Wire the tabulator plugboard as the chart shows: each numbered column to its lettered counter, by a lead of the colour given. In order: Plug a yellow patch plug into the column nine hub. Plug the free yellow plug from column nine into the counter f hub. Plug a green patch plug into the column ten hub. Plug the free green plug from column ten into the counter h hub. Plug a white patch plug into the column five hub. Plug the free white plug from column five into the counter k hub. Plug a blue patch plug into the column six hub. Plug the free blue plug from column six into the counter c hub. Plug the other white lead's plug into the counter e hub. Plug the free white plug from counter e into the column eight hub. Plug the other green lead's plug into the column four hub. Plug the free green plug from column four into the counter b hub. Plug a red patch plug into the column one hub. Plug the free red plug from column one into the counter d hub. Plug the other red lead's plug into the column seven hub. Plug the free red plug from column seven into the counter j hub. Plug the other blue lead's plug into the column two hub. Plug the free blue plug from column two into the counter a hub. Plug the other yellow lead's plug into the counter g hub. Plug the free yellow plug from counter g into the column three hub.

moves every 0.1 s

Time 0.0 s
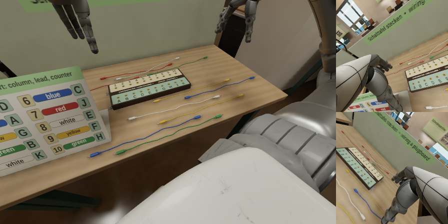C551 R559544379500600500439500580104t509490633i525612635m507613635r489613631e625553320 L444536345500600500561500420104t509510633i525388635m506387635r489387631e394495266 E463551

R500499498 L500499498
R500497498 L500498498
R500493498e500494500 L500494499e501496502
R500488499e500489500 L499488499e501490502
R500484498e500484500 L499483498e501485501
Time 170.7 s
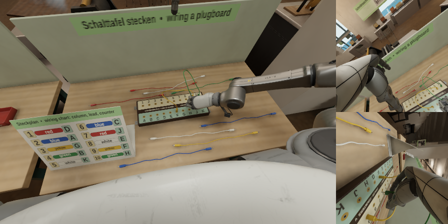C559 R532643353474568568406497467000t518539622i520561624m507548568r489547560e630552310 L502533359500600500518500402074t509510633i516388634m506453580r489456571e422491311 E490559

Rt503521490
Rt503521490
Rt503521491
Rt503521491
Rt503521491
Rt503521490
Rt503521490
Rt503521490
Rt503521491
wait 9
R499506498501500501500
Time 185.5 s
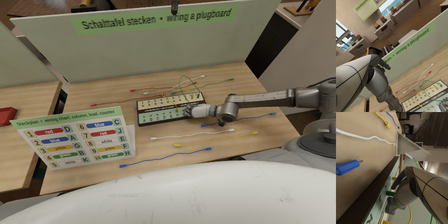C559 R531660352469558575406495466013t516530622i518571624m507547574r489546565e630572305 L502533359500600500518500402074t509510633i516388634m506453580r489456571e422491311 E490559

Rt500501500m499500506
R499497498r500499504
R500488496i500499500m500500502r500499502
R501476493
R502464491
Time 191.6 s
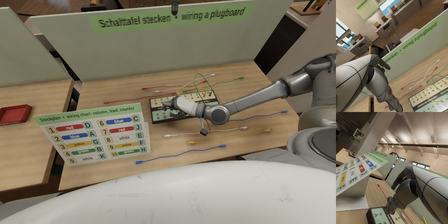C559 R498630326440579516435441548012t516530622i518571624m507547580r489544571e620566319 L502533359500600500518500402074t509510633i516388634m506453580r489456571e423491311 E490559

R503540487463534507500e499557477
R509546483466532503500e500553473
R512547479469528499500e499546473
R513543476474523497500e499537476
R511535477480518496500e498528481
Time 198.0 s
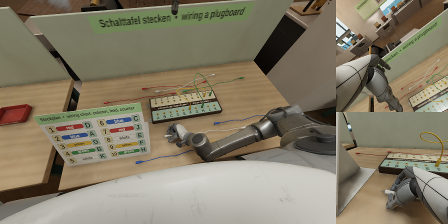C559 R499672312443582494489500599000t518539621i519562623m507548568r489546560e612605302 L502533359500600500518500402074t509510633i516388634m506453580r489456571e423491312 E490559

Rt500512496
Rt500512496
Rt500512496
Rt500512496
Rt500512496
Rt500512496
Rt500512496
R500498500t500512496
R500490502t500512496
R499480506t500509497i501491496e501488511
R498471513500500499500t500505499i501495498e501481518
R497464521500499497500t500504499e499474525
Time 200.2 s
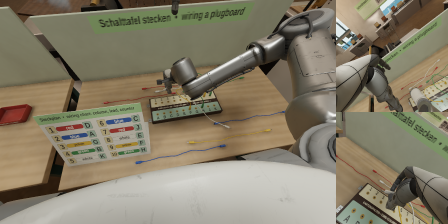C559 R498624363496600499474500597000t518539621i519561623m507548568r489547560e592545340 L502533359500600500518500402074t509510633i516388634m506453580r489456571e423491311 E490559

R511488555508493474500t501513496e466466512
R514494552510492473500t500512495i502488494
R516500543511492472500t501512495
R517504527512492471500t501512495
R518506505514492471500t501512496e468500506
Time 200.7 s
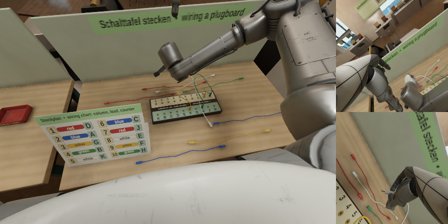C559 R508622388543588518461501592000t518539622i519561623m507548568r489547560e575535345 L502534359500600500518500402074t509510633i516388634m506453580r489456571e423492311 E490559

R518511483514491472500t500512496e469507505
R518518462514492473500t500512496e470516506
R516525452512493477500t501512495e470527506
R512536459507496487500t501512495e475536504
R508542472503499495500t501512495e484537501
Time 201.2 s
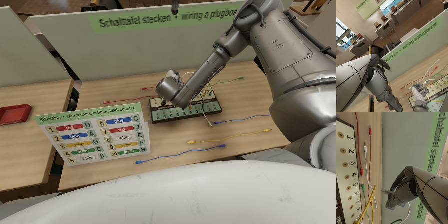C559 R518630374570559541449500586000t518539622i519561623m507548568r489547560e561542347 L502532359500600500518500402074t509510633i516388634m506453580r489456571e423491311 E490559

R504538485t500512495
R501529493t500512495
R500515496t501512496
Rt501508497i502491496
Rt500505499i501494498
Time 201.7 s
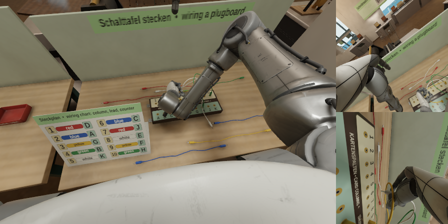C559 R520643370571557541450500586000t518539622i519561623m507548568r489547560e558552347 L502532359500600500518500402074t509510633i516388634m506453580r489456571e423491311 E490559

hold
Ri501494497
Rt500507498i501493497
hold
hold
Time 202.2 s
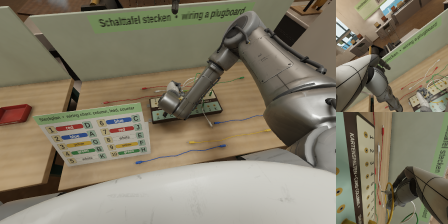C559 R520643370571558541450500586000t518538623i519562624m507548568r489547560e559552347 L502532359500600500518500402074t509510633i516388634m506453580r489456571e423491311 E490559

hold
hold
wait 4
R500507499501500500500
R500515499502500500500
R500518499503500500500
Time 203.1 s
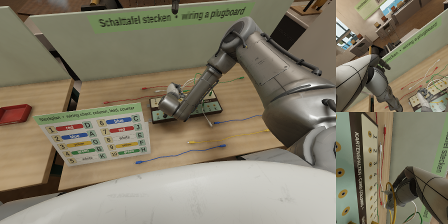C559 R520647370571557542450499586000t518538623i519562624m507548568r489547560e558555346 L502532359500600500518500402074t509510633i516388634m506453580r489456571e423491311 E490559

R500516500
R500515499502499500500e494511498
R500513499
R500510498
R500507499
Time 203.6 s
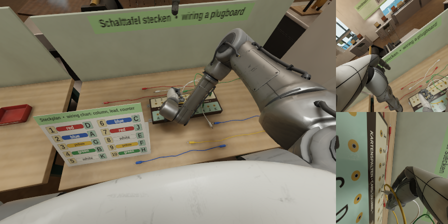C559 R520655371571556544449497586000t518538623i519562624m507548568r489547560e556562345 L502533359500600500518500402074t509510633i516388634m506453580r489456571e423491311 E490559

R499505499
R500504499
R500503499
R500502499
Rt501508497i502492496
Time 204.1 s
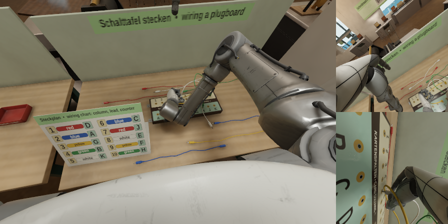C559 R520657371570556544449496586000t518538622i519562624m507548568r489547560e556564345 L502533359500600500518500402074t509510633i516388634m506453580r489456571e423491311 E490559

Rt501509497i502491496
Rt501510496i502490495
Rt501512496i502488494
Rt501513495i502487493
Rt501514495i502486493
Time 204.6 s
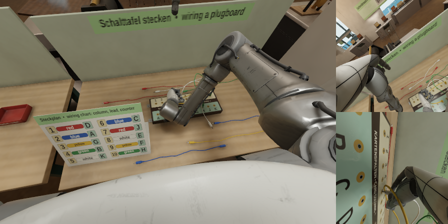C559 R520657371570556544449496586000t518539622i519561624m507548568r489547560e556564345 L502533359500600500518500402074t509510633i516388634m506453580r489456571e423491311 E490559

R500501498t502520492i503480489
R500502498t502522491i504479488
R499504499t502522490i504479487
R500506499t502522490
R500507499t502522490
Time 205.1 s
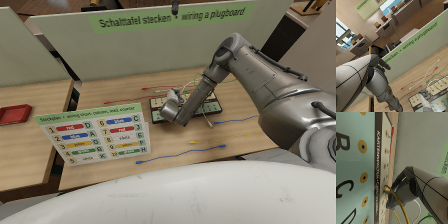C559 R520658371570556544449496586000t518539622i520560623m507548568r489547560e555565345 L502533359500600500518500402074t509510633i516388634m506453580r489456571e423491311 E490559

R500508499t503522490
R500509499t503522490
R501509499t503523490
R501509499t503523490i504480488
Rt503523490
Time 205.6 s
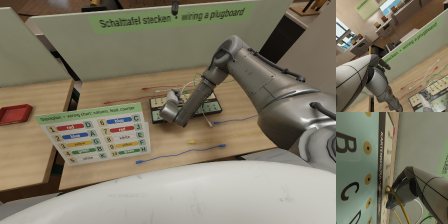C559 R519660372570556544449496586000t518539622i519560623m507548568r489547560e555567345 L502533359500600500518500402074t509510633i516388634m506453580r489456571e423491312 E490559

R501505499t502523490
R501501499t502523490e498497501
R501499500t502523490
Rt502523490
R501500499t502523490
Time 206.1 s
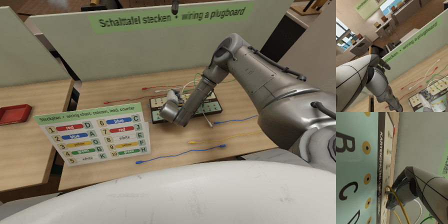C559 R520659371570556544449497586000t518539622i519560623m507548568r489547560e555566345 L502533359500600500518500402074t509510633i516388634m506453580r489456571e423491311 E490559

Rt502523490
Rt502523490
Rt502523490
Rt502523490
Rt502523490
R500499499t502523490
Rt502523490
Rt502523490
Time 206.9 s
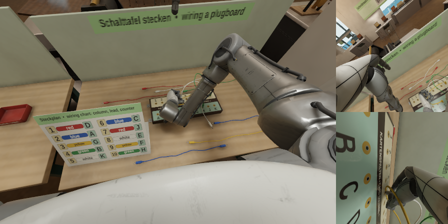C559 R520659371570556544449497586000t518539622i519560623m507548568r489547560e555566345 L502533359500600500518500402074t509510633i516388634m506453580r489456571e423491311 E490559

Rt502523490
R500499499t502523490
Rt502522490
Rt502522490
Rt502522490
Rt502522490
Rt502520491i504482490m500500501r500499501
Rt501509495i502493495m500498503r500498505
Rt499497499i499505500m500500506r500497507
Rt499493500i499509501m500499507r500499506
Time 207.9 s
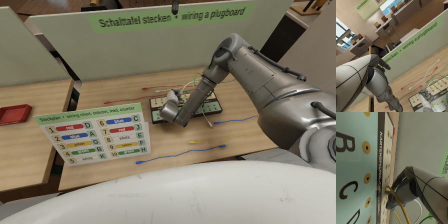C559 R520659371570556544449496586002t518537622i519563623m507547573r489544566e555566345 L502533359500600500518500402074t509510633i516388634m506453580r489456571e423491311 E490559

Rt498492501i498510501m500500506r500499506
Ri499506501m500500503
Rt500498500i500501500m500500502r500499503
Rm500500502
R500498499t500501500m500500502
R501496499m500500502
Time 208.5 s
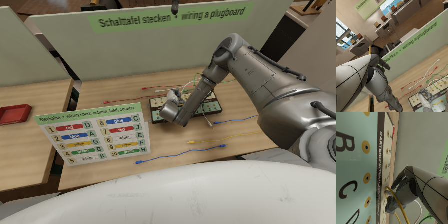C559 R520659371570556544449496586011t516531622i518570624m507547579r489543571e555566345 L502533359500600500518500402074t509510633i516388634m506453580r489456571e423491311 E490559

R502496499t500503500i500496500m500500502
Rt501505500i501495500
R500499499t501505500i501495500
Rt501505500i501495500
Rt501505500i500495500
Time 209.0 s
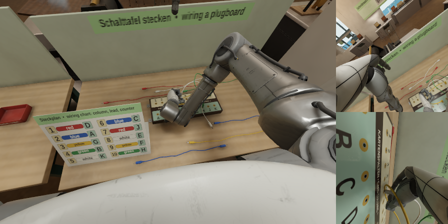C559 R520658371570556544449496586001t517538623i519564624m507547580r489543571e555565345 L502533359500600500518500402074t509510633i516388634m506453580r489456571e423491311 E490559

Rt500501500i500497500
Rt501509497i501491496m500500499r500500499
Rt502518493i503483491m500500496r500500497
Rt503524489i505478486
Rt503523490m500500496r500500497
Rt502522490m500500497r500500497
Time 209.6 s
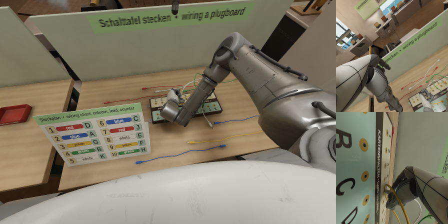C559 R520658371570556544449496586000t518540622i519562624m507547576r489543568e555565345 L502533359500600500518500402074t509510633i516388634m506453580r489456571e423491311 E490559

Rt502522490m500500497r500500497
Rt502522490m500500497r500500497
Rt502522490i504479487m500500497r500501497
Rt502522490m500500497r500501497
Rt502522490m500500497r500501497
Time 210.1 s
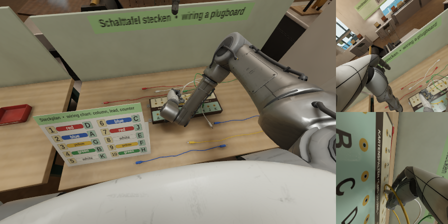C559 R520658371570556544449496586000t518540622i520562624m507547571r489544563e555565345 L502533359500600500518500402074t509510633i516388634m506453580r489456571e423491311 E490559

Rt502522490m500501497r500501498
R500498499t502522490
R500496498t502522490m500501499r500502499
R499493498t502522490
R499491499t502522490
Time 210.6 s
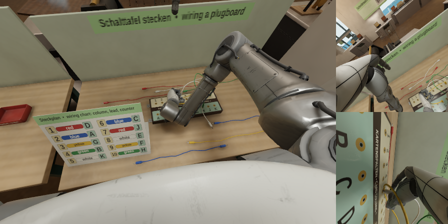C559 R520656370570556544449496586000t518540622i520562624m507548568r489547560e556564345 L502533359500600500518500402074t509510633i516388634m506453580r489456571e423491311 E490559

R499490498t502522490
R500489498t502522490
R500487499t502522490
R500484500t502522490
R500480500t502522491e502483503
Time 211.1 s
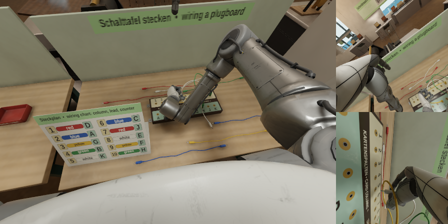C559 R520650371570556544449496586000t518540622i520562624m507548568r489547560e557560346 L502533359500600500518500402074t509510633i516388634m506453580r489456571e423491311 E490559

R500476499t502521491e501480503
R500478499t502522490
R499488498t502522490
Rt502522490
Rt502522490
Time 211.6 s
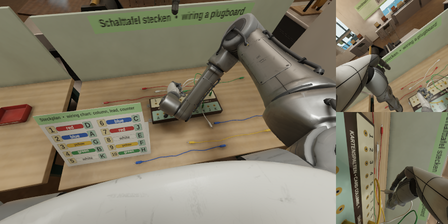C559 R520643371570556544449496586000t518540622i520562624m507548568r489547560e558554347 L502533359500600500518500402074t509510633i516388634m506453580r489456571e423491311 E490559

Rt502522490
Rt502522491
R500499499t502522491
R501499499t502522490
Rt502522490
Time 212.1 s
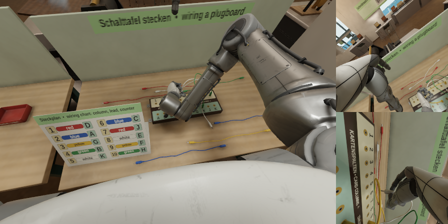C559 R521643371570556544449496586000t518540622i520562624m507548568r489547560e558554347 L502533359500600500518500402074t509510633i516388634m506453580r489456571e423491311 E490559

Rt502522490
Rt502521490
Rt502521490
Rt502521491
Rt502521491
Rt502521491
Rt502522491
Rt502522491
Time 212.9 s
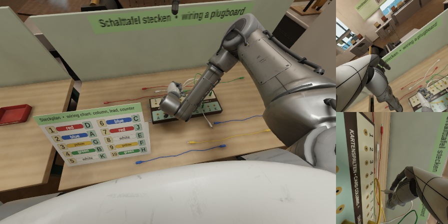C559 R521643371570556544449496586000t518540622i520562624m507548568r489547560e559554347 L502533359500600500518500402074t509510633i516388634m506453580r489456571e423491311 E490559

Rt502522490
Rt502522490
Rt502522490
Rt502521491
Rt502521491
Rt502522490
Rt502522490
Rt502521490
Rt502521491
Rt502521491
R500500499t502521491
R500506498501500501500t502522491
R499512498502500502500t502522491
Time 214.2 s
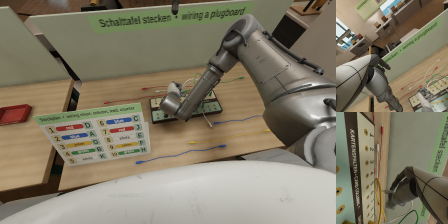C559 R521644371570556544449496586000t518540622i520562624m507548568r489547560e559555347 L502533359500600500518500402074t509510633i516388634m506453580r489456571e423491311 E490559

R499514498502500502500t502522490
R500514498502500502500t502522490
R500514498502500502500t502522490
R500514499t502521491e496512498
R500511499501500501500t502522490e495507499
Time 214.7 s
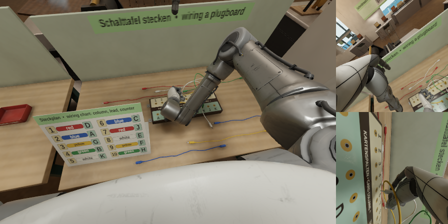C559 R521653370568557546450492586000t518540622i520562624m507548568r489547560e558562345 L502533359500600500518500402074t509510633i516388634m506453580r489456571e423491311 E490559

R500507499t502522490e497505499
R503503501t502522490
R507500504t502522490
R503499505t502522490
R496499505t502521490
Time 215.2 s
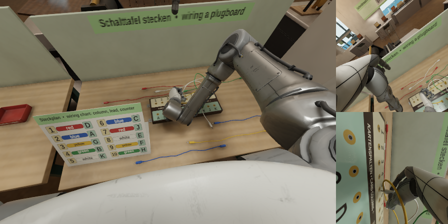C559 R522655372568557546450491586000t518540622i520562624m507548568r489547560e558563345 L502533359500600500518500402074t509510633i516388634m506453580r489456571e423491311 E490559

R491499502t502521490
R490499498t502521491
R491499494t502521491
R494499491t502521491
R497499490t502522490
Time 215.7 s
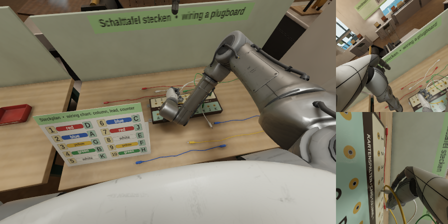C559 R518655371568557546450491586000t518540622i520562624m507548568r489547560e556564345 L502533359500600500518500402074t509510633i516388634m506453580r489456571e423491311 E490559

R501499490t502522490
R504499491t502522490
R507499493t502521491e502499500
R508499497t502521491e503496501
R509499500t502522490
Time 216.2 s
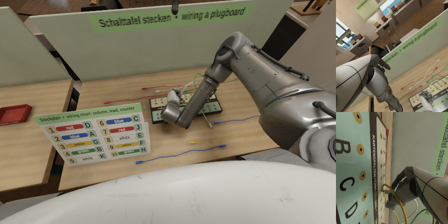C559 R520655368568557546449491586000t518540622i520562624m507548568r489547560e557564345 L502533359500600500518500402074t509510633i516388634m506453580r489456571e423491311 E490559

R508499503t502522490
R506499506t502522490
R502499508t502521490
R499499507t502521490
R494498501t502521491
